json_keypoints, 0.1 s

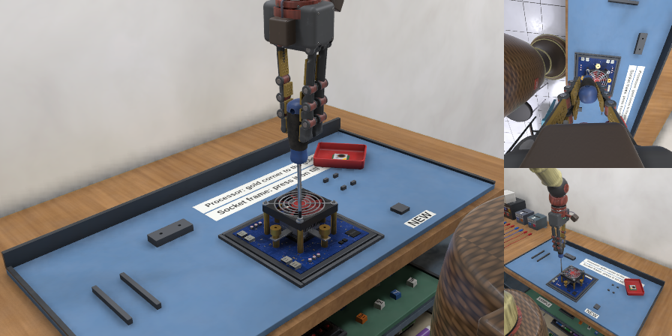R 423 163 255, 1 0 -100, 94 35 1, 31. Camera -304 622 596, 80 -41 -43, -48 -88 -4
{"arm": {"points": [422.0, 162.3, 375.3, 399.0, 153.6, 255.2, 446.7, 171.4, 255.5]}}

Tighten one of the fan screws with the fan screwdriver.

{"arm": {"points": [422.8, 161.6, 372.9, 402.5, 164.8, 252.8, 444.0, 159.7, 252.9]}}
